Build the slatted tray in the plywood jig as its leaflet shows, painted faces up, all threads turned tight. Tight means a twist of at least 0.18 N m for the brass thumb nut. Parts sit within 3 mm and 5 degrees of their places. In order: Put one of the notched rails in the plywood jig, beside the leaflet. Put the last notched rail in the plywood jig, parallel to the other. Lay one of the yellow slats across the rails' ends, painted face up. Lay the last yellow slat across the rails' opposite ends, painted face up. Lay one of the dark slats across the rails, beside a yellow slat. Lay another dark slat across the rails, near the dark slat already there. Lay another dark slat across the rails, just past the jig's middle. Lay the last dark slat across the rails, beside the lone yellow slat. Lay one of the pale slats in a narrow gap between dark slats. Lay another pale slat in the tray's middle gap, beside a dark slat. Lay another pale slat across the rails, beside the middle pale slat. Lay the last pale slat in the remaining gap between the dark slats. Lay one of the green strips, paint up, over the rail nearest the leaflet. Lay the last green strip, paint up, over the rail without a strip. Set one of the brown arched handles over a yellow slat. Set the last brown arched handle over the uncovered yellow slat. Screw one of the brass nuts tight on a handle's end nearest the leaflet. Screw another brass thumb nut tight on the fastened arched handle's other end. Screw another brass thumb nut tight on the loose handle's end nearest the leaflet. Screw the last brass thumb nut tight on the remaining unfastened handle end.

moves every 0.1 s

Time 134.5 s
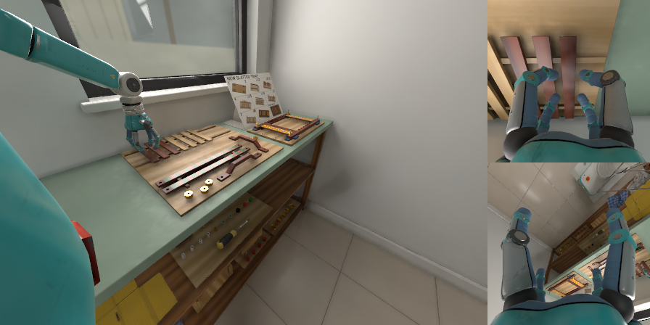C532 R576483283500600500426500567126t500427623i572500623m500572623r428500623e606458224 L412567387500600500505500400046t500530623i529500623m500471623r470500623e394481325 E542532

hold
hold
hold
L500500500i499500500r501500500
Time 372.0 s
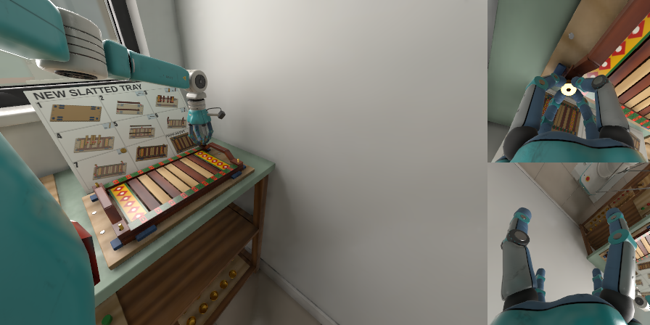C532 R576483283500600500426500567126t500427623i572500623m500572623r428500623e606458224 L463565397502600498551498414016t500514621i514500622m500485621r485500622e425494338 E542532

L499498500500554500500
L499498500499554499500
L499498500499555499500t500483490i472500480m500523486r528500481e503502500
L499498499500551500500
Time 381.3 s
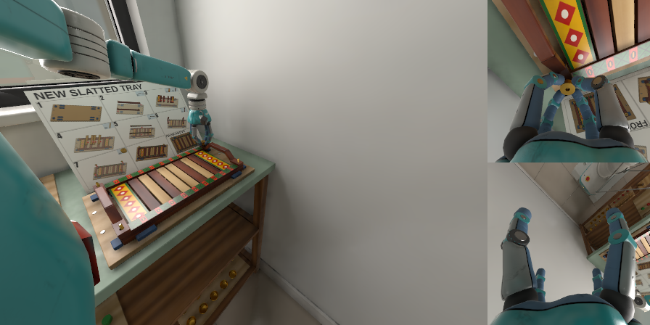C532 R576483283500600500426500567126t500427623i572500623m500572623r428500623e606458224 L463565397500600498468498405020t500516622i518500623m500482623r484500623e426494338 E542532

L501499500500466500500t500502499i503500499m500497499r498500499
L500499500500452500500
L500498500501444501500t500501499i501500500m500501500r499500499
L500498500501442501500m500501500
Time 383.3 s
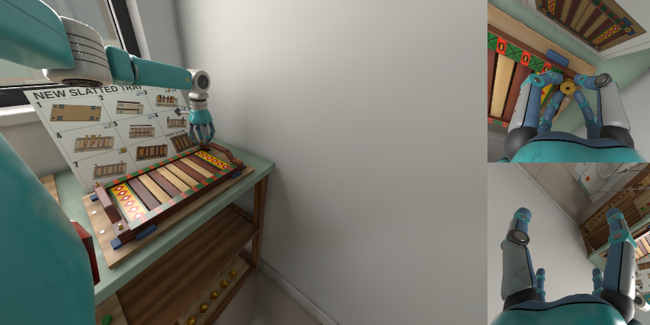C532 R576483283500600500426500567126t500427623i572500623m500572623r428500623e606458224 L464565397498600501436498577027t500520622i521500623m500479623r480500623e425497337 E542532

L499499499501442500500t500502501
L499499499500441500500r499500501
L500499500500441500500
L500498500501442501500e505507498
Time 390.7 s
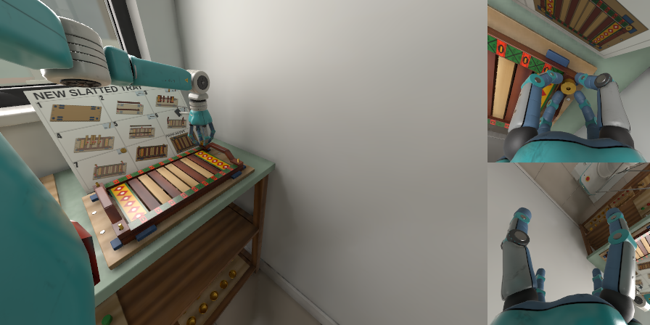C532 R576483283500600500426500567126t500427623i572500623m500572623r428500623e606458224 L464566397498600501438498579030t500522623i521500623m500479623r479500623e425497337 E542532

L500498499501441500500
L500499499501442500500e504508499
L499499499500442500500
L499499500500441500500
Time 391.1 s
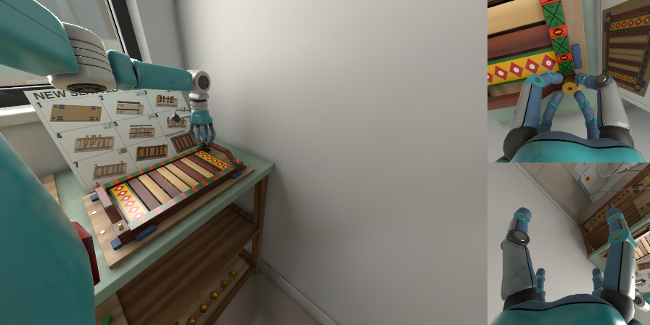C532 R576483283500600500426500567126t500427623i572500623m500572623r428500623e606458224 L464566397498600499400498504030t500522623i521500623m500479623r479500623e426500336 E542532

L499499500500441501500
L500499499501446501500
L500498499501466500500
L499498499500487500500
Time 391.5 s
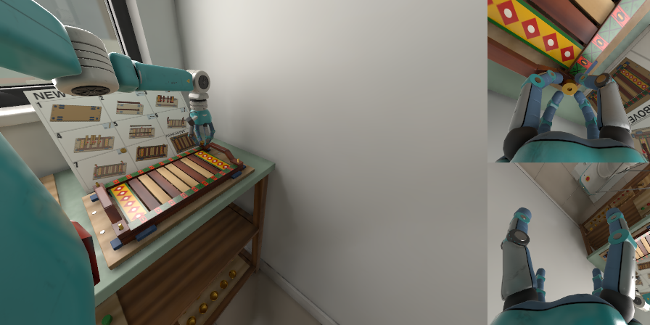C532 R576483283500600500426500567126t500427623i572500623m500572623r428500623e606458224 L464566397499600498420498440030t500522623i521500623m500479623r479500623e427501336 E542532

hold
L500499500500500500500
hold
hold
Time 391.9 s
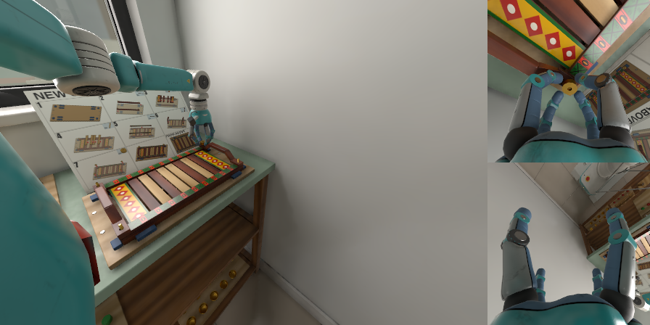C532 R576483283500600500426500567126t500427623i572500623m500572623r428500623e606458224 L464566397499600498424498435030t500522623i521500623m500479623r479500623e428501336 E542532

L499498499500501500500t500495500i496500500m500503501r504500500
L499498499500502500500t500494500i495500500m500504501r505500500
L499499499500503500500t500494500i495500500m500504500r505500500
L499499499500506500500i494500500m500506500r505500500
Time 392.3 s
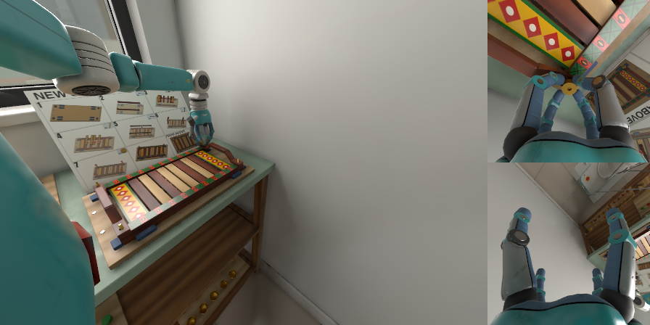C532 R576483283500600500426500567126t500427623i572500623m500572623r428500623e606458224 L464565397499600498422498437023t500518624i518500623m500481624r482500623e427501336 E542532

L500499499500514500500t500500499i494500500m500506500r501500500
L500499500500523500500t500497499i498500499m500502499r503500499
L500499500500535499500t500489495i487500493m500513493r515500493
L499499500500545499500t500480490i477500485m500523485r526500484
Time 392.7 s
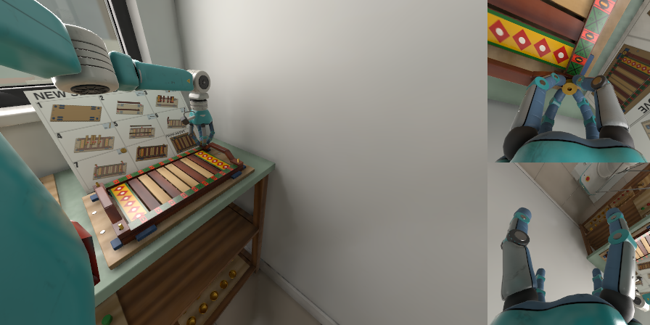C532 R576483283500600500426500567126t500427623i572500623m500572623r428500623e606458224 L464566397498600499406498467019t500516624i515500624m500484623r483500624e427500336 E542532

L500499500500550499500t500479488i473500482m500525483r528500482
L500498499499551500500t500480488m500525483
L500498500499551500500t500480487i473500482m500525483r527500482
L500498500500551499500t500479487m500526483
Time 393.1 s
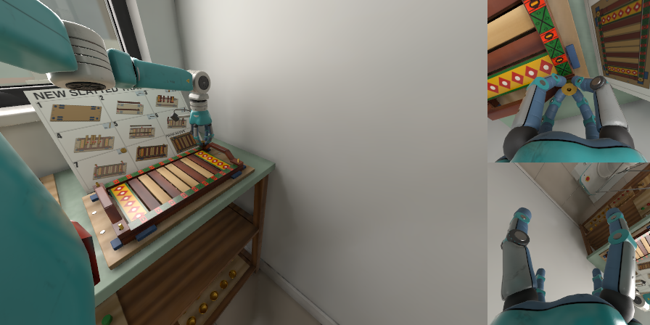C532 R576483283500600500426500567126t500427623i572500623m500572623r428500623e606458224 L463566397497600500408498539016t500515623i514500623m500485622r485500623e426499337 E542532

L501498499500551499500t500478486i472500480m500527481r529500480
L501498499500552499500i471500479m500528480
L501498500499552499500
L501498499499551500500
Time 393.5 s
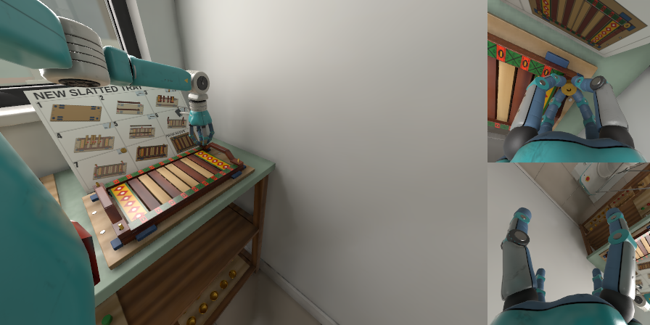C532 R576483283500600500426500567126t500427623i572500623m500572623r428500623e606458224 L463566397499600501460498592016t500515623i514500623m500485622r485500623e425497337 E542532

L501498499500551500500
L501498499500551499500
L501498499499551499500
L501498499499551499500
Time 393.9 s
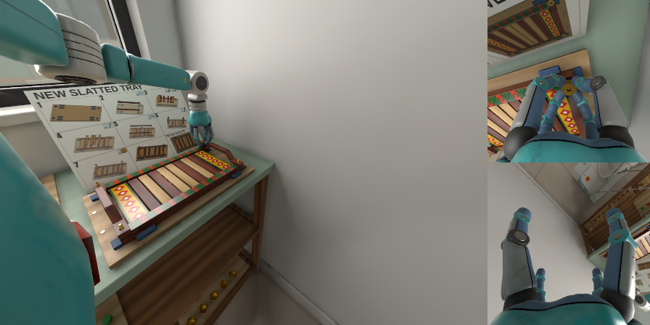C532 R576483283500600500426500567126t500427623i572500623m500572623r428500623e606458224 L463566397500600503524498597016t500515623i514500623m500485622r485500623e424496337 E542532

L501498499499551499500e500502499
L501498499499551499500
L501498499499552500500
L501498499500550500500
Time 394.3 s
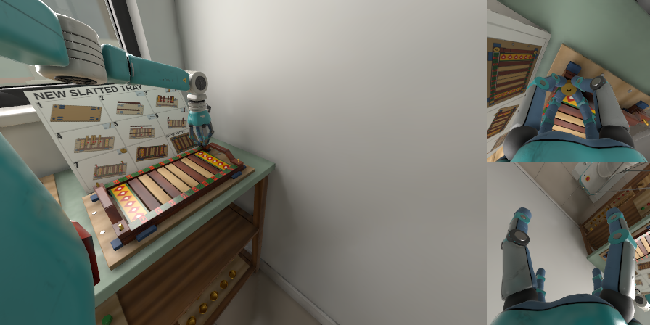C532 R576483283500600500426500567126t500427623i572500623m500572623r428500623e606458224 L464566397501600501589498546016t500515623i514500623m500485622r485500623e424496337 E542532

L501498499500538499500
L501498499499527499500
L501498499499522500500
L501498499500520500500i471501479r530501479
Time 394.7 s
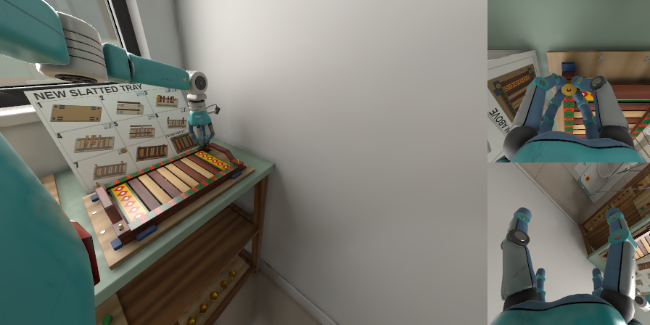C532 R576483283500600500426500567126t500427623i572500623m500572623r428500623e606458224 L464566397502600501600498501016t500514623i514500622m500485622r485500623e424495337 E542532

L500498498500520500500
L500498498500520499500
L500498499499520500500
L500498499499520500500
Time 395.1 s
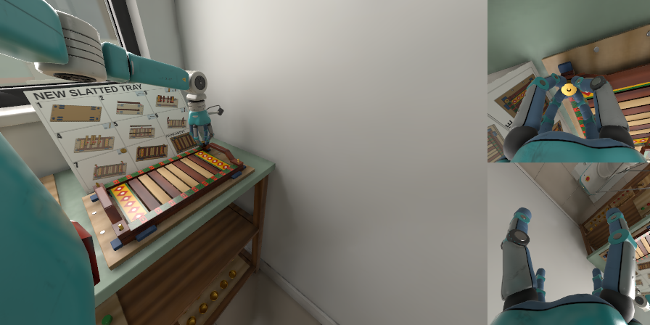C532 R576483283500600500426500567126t500427623i572500623m500572623r428500623e606458224 L464566397502600500596498472016t500514623i514500622m500485622r485500623e424495337 E542532

L500498499500520500500
L500498499500519500500
L500498499500515500500
L500498499500510500500
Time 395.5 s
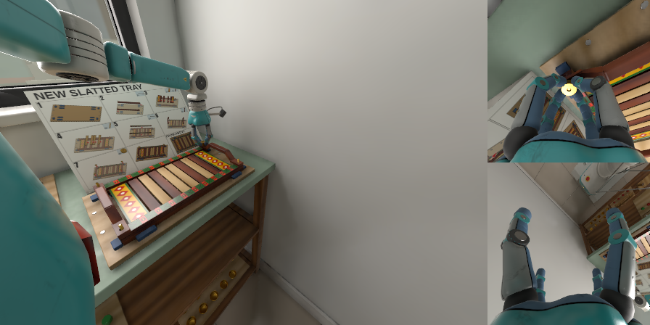C532 R576483283500600500426500567126t500427623i572500623m500572623r428500623e606458224 L464566397502600499586498448016t500514623i514500622m500485622r485500623e425495338 E542532

L500498499500508500500
L500498499500507500500
L500498499500507500500i471501479r530501479
L500498499500507500500i471501479r530501479
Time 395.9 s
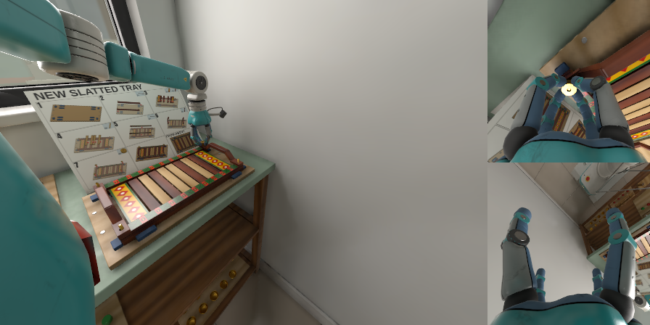C532 R576483283500600500426500567126t500427623i572500623m500572623r428500623e606458224 L464566397502600499580498440016t500514623i514500622m500485622r485500623e425495338 E542532

L500498499500507500500i471501479r530501479
L500498499500507500500i471501479r530501479
L500498499500507500500i471501479r530501479
L500498499500508500500i471501479r530501479
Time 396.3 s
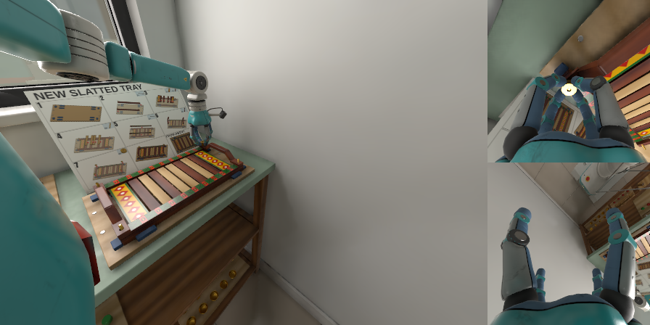C532 R576483283500600500426500567126t500427623i572500623m500572623r428500623e606458224 L464566397502600499574498433016t500514623i514500622m500485622r485500623e425495338 E542532

L500498499500508500500i471501479r530501479
L500498499500507499500i471501479r530501479
L500498499500498500500i471501479r530501479
Li472501479r530501479
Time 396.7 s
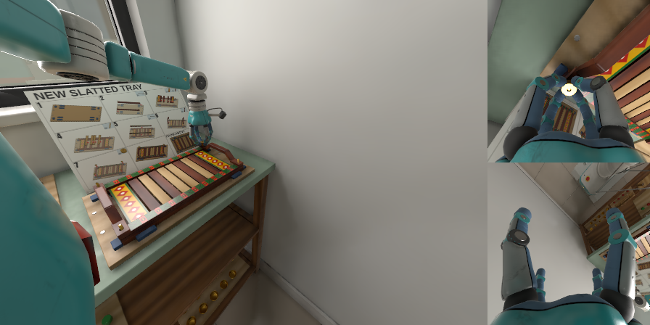C532 R576483283500600500426500567126t500427623i572500623m500572623r428500623e606458224 L464566397502600499570498429016t500514623i514500622m500485622r485500623e425495338 E542532

Li471501479r530501479
Li472501480m499528480r530501479
Li472501480m499528480r530501479
L500498499500502500500i472502480m499528480r530502479
L500498499500506500500i472502480m499528480r530502479
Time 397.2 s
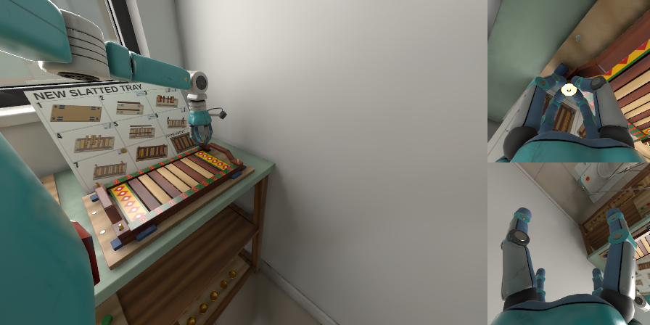C532 R576483283500600500426500567126t500427623i572500623m500572623r428500623e606458224 L464566397502600499570498429016t500514623i514500622m500485622r485500623e425495338 E542532

L500498499500508500500i472502480m499528480r530502479
Li472502480m499528480r530502479
Li472502480m499528480r530502479
Li472502480m499528480r530502479
Li472502480m499528480r530502479
Li472502480m499528480r530502479
Li472502480m499528480r530502479
Li472502480m499529480r530502479
Li472502480m499529480r530502479
Lt500488493i483501490m499517490r518501490
Lt500499499i498500499m500502499r502500499
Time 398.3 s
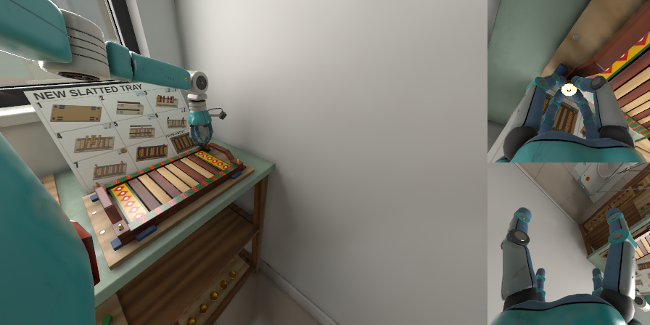C532 R576483283500600500426500567126t500427623i572500623m500572623r428500623e606458224 L464566397501600499567498425017t500515623i514500622m500485623r484500623e426495338 E542532

Lt500501500i501500500m500499500r499500500
Lt500503500i502500500m500498500r498500500
Lt500504500i503500500m500498500r497500500
Lt500505500i505500500m500496500r496500500
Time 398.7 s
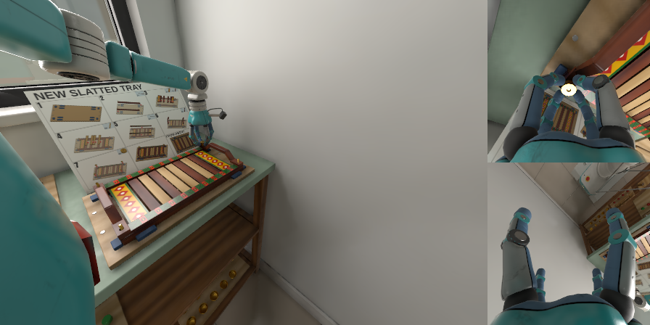C532 R576483283500600500426500567126t500427623i572500623m500572623r428500623e606458224 L464566397501600499566498425024t500518623i517500623m500481623r481500623e425494338 E542532

Lt500504500i505500500m500495500r496500500
Lm500497500r498500500
Lr499500500
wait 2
L499497500
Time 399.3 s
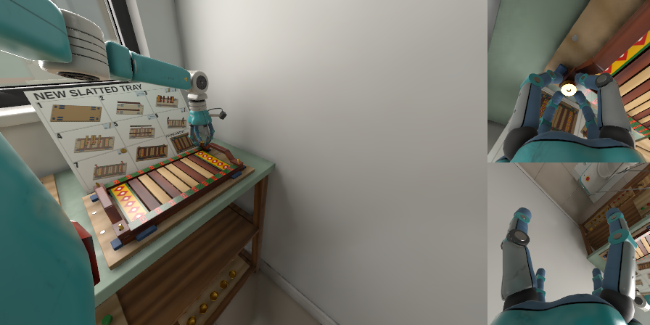C532 R576483283500600500426500567126t500427623i572500623m500572623r428500623e606458224 L464566397501600499566498425030t500522623i522500623m500478623r478500623e425494338 E542532

L499493499
L498488497501499501500
L496485490502493502500
L491486476501484501500
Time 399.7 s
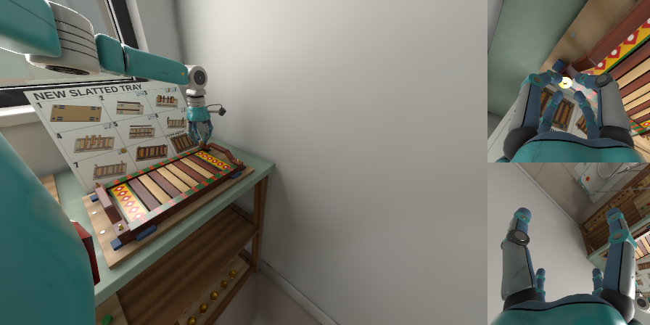C532 R576483283500600500426500567126t500427623i572500623m500572623r428500623e606458224 L463562394500600501571501430030t500522623i522500623m500478623r478500623e422492337 E542532

L484489460500474500500
L480493447500465500500
L481496439500458500500
L487497434500455499500
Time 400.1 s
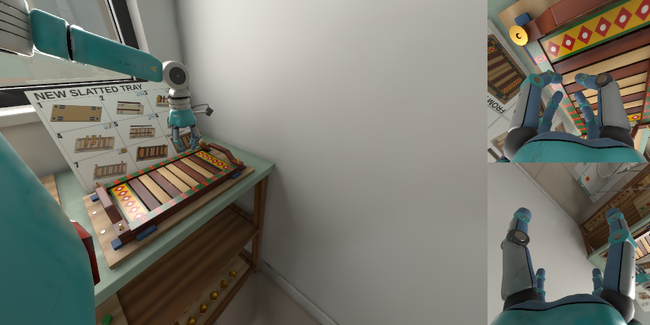C532 R576483283500600500426500567126t500427623i572500623m500572623r428500623e606458224 L455560371500600501597501476030t500522623i522500623m500478623r478500623e403484331 E542532

L494498434500455499500
L503498435500455500500
L511498436500455500500
L517498438499456500500
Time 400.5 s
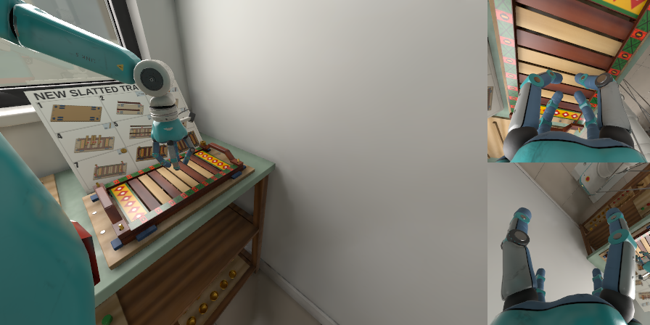C532 R576483283500600500426500567126t500427623i572500623m500572623r428500623e606458224 L457559344500600501592500540030t500522623i522500623m500478623r478500623e393476325 E542532

L520498441499458500500
L521499449500464500500
L519499459500470500500
L513498472500479500500
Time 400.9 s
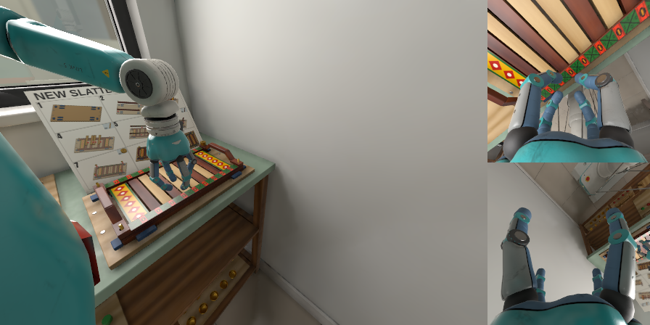C532 R576483283500600500426500567126t500427623i572500623m500572623r428500623e606458224 L465560324500600500562500578030t500522623i522500623m500478623r478500623e395484326 E542532

L508498483500487500500
L504499492
hold
hold
hold
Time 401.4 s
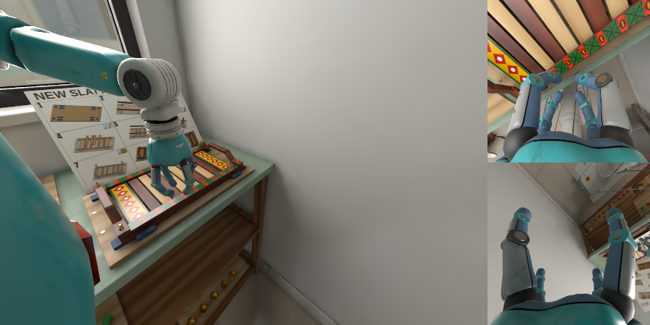C532 R576483283500600500426500567126t500427623i572500623m500572623r428500623e606458224 L466560321500600500556500583030t500522623i522500623m500478623r478500623e396488326 E542532

hold
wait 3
B498500500
B493500500
L499499499 B486500500
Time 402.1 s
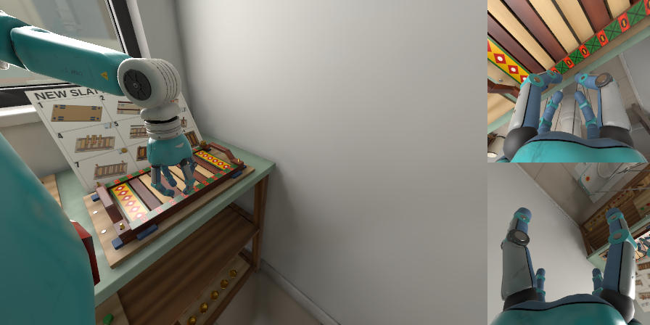C532 R576483283500600500426500567126t500427623i572500623m500572623r428500623e605458223 L466560321500600500556500583030t500522623i522500623m500478623r478500623e396488325 E542532

B479500500
B472500500
B464500500
B458500500
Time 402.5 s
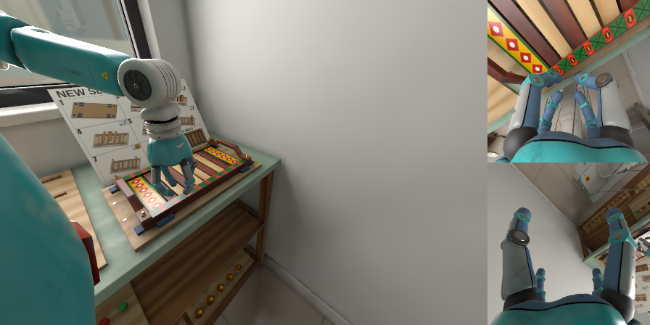C532 R576483283500600500426500567126t500427623i572500623m500572623r428500623e605458223 L466560321500600500556500583030t500522623i522500623m500478623r478500623e396488325 E542532

B452500500
B446500500
B440500500
B436500500
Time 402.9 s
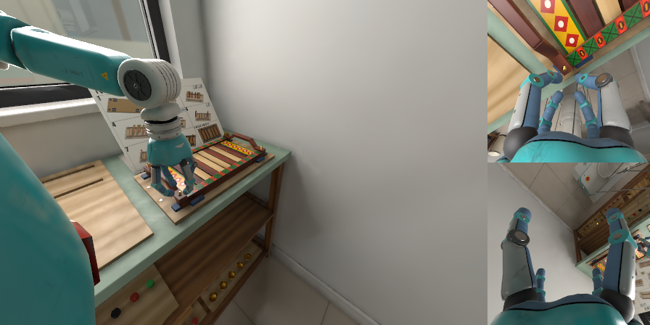C532 R576483283500600500426500567126t500427623i572500623m500572623r428500623e606458224 L466560321500600500556500583030t500522623i522500623m500478623r478500623e396488326 E542532

B433500500
B430500500
B428500500
B427500500
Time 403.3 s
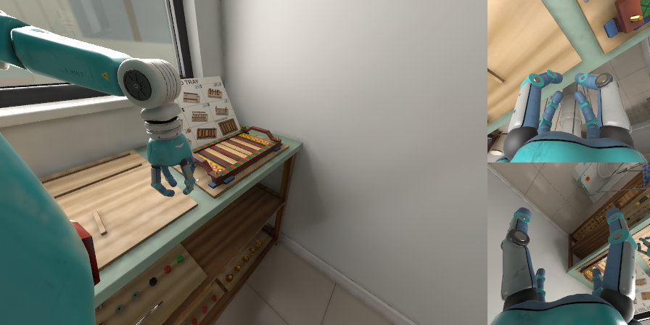C532 R576483283500600500426500567126t500427623i572500623m500572623r428500623e606458224 L466560321500600500556500583030t500522623i522500623m500478623r478500623e396488326 E542532

B427500500
B427500500
B429500500
B431500500
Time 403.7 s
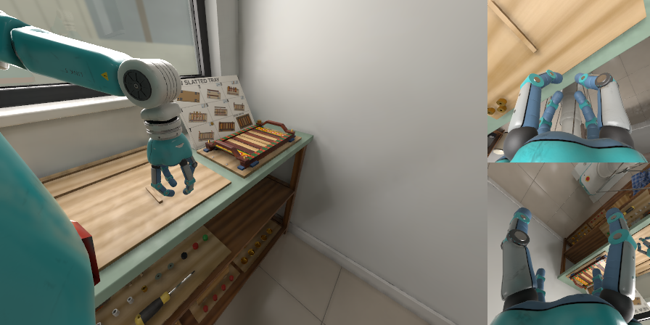C532 R576483283500600500426500567126t500427623i572500623m500572623r428500623e603458221 L466560321500600500556500583030t500522623i522500623m500478623r478500623e394488323 E542532

B434500500
B438500500
B442500500
B447500500
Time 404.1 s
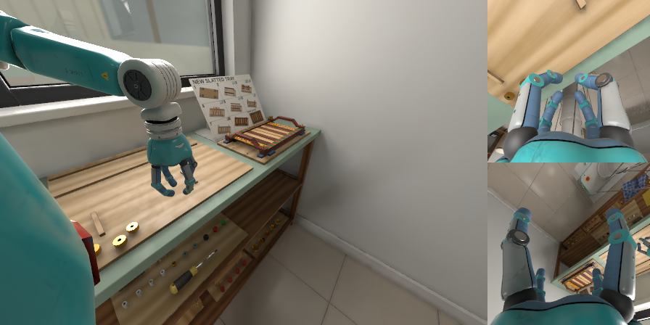C532 R576483283500600500426500567126t500427623i572500623m500572623r428500623e606458224 L466560321500600500556500583030t500522623i522500623m500478623r478500623e397488326 E542532

B452500500
B459500500
B466500500
B473500500
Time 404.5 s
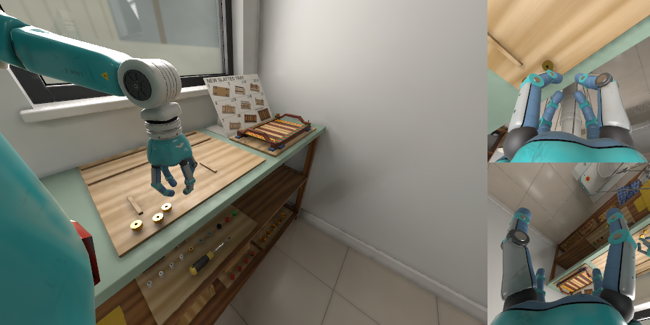C532 R576483283501600500426500567126t500427623i572500623m500572623r428500623e606458224 L466560321500600500556500583030t500522623i522500623m500478623r478500623e397488326 E542532

B480500500
B488500500
hold
hold
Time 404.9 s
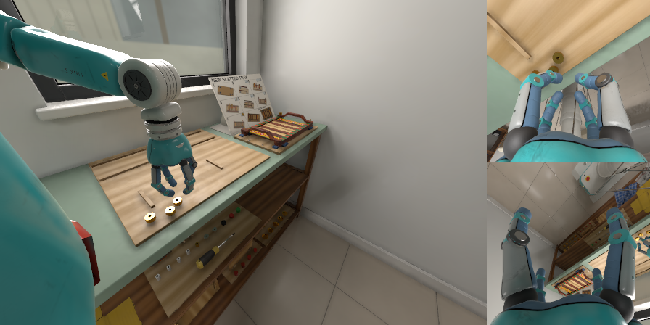C532 R576483283501600500426500567126t500427623i572500623m500572623r428500623e606458224 L466560321500600500556500583030t500522623i522500623m500478623r478500623e397488326 E542532

hold
hold
hold
hold
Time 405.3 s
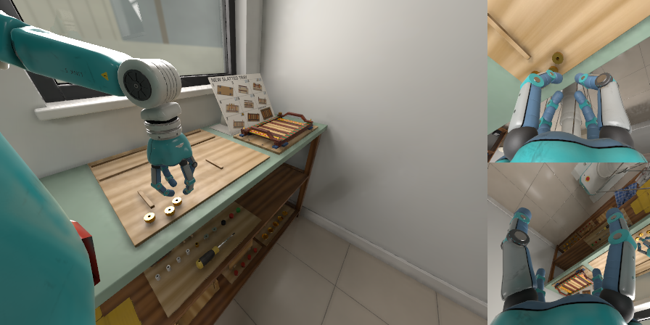C532 R576483283500600500426500567126t500427623i572500623m500572623r428500623e606458224 L466560321500600500556500583030t500522623i522500623m500478623r478500623e396488326 E542532

hold
L497499502t500506500i506500500m500495500r495500500
L493499505t500508500i508500500m500492500r492500500
L487501509m500493500
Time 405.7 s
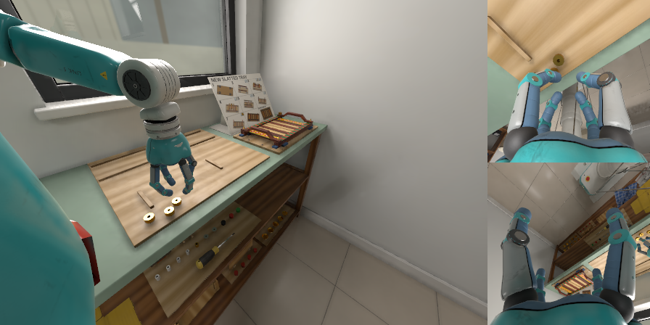C532 R576483283500600500426500567126t500427623i572500623m500572623r428500623e606458224 L465560322500600500556500583038t500526623i525500623m500474623r475500623e395486325 E542532

L484504512
L488512510500499500500
L493518505
L497517501
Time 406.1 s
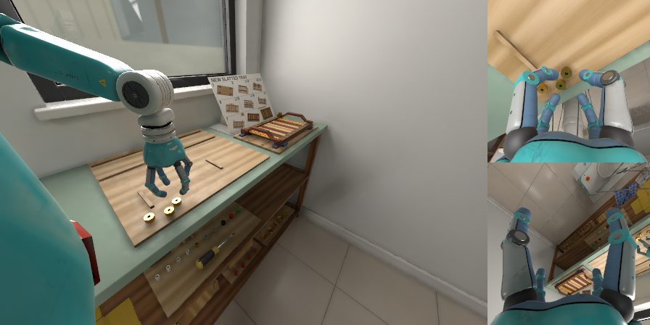C532 R576483283500600500426500567126t500427623i572500623m500572623r428500623e606458224 L460565326500600500555500583046t500529623i529500623m500470623r470500623e393485324 E542532

L499510500
L500504499
hold
hold
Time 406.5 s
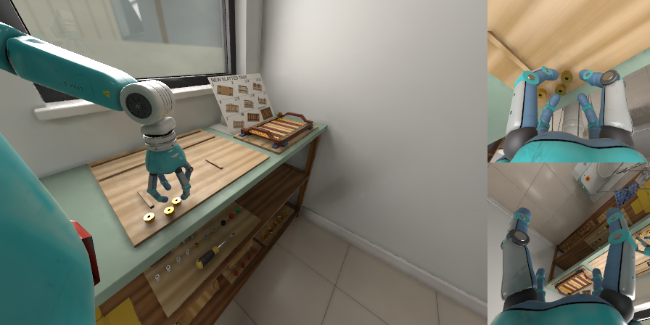C532 R576483283500600500426500567126t500427623i572500623m500572623r428500623e606458224 L460568326500600500555500583046t500529623i529500623m500470623r470500623e393487323 E542532

hold
L498500499
L495502498
L492506498
L491510497
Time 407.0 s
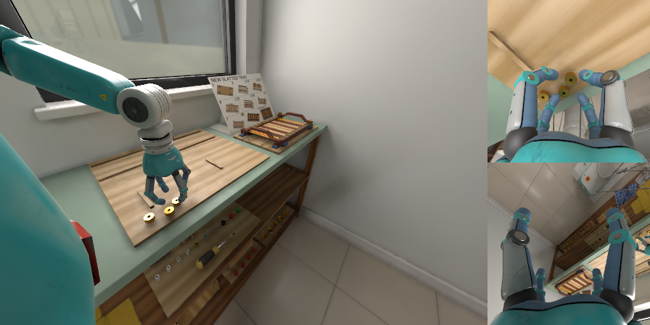C532 R576483283500600500426500567126t500427623i572500623m500572623r428500623e606458224 L458570326500600500555500583046t500529623i529500623m500470623r470500623e392487323 E542532

L493513498
L496514499
L499511499
L499507499
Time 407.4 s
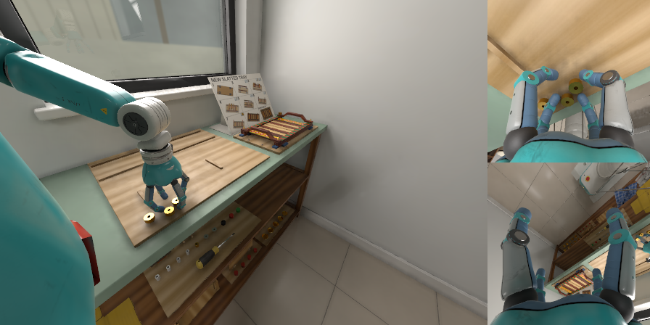C532 R576483283500600500426500567126t500427623i572500623m500572623r428500623e606458224 L457576325500600500555500583046t500529623i529500623m500470623r470500623e392490321 E542532

hold
hold
hold
Lt500496500i496500500m500505500r505500500
hold
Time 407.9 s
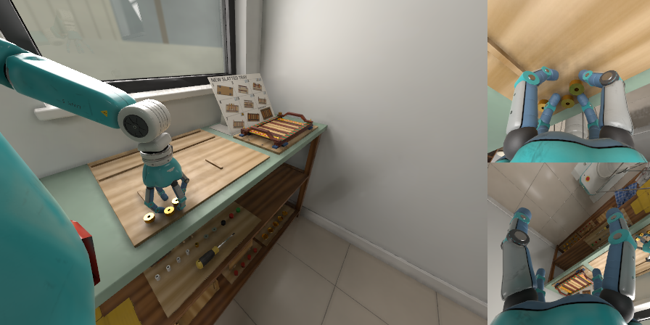C532 R576483283500600500426500567126t500427623i572500623m500572623r428500623e606458224 L457576325500600500555500583044t500529623i529500623m500471623r471500623e392491321 E542532

Lt500496500i496500500m500505500r506500500
Lt500496500i496500500m500505500r506500500
L500499500t500496500i496500500m500505500r506500500
Lt500496500i496500500m500505500r506500500
